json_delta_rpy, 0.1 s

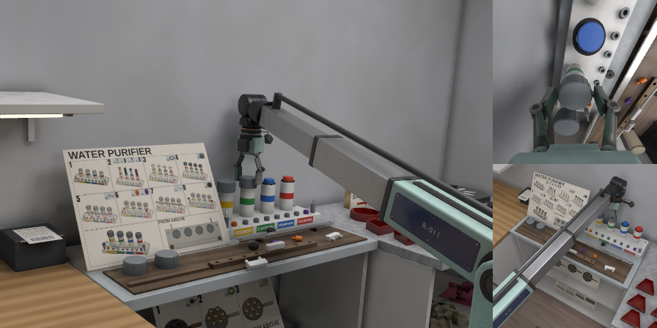R 992 -180 147, 0 0 -100, -97 -25 0, 65. Base. Camera -327 943 495, 75 -64 -17, -64 -77 6

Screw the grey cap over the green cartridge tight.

{"arm": {"rotation": {"roll": 0.0, "pitch": 0.0, "yaw": -10.5}}}
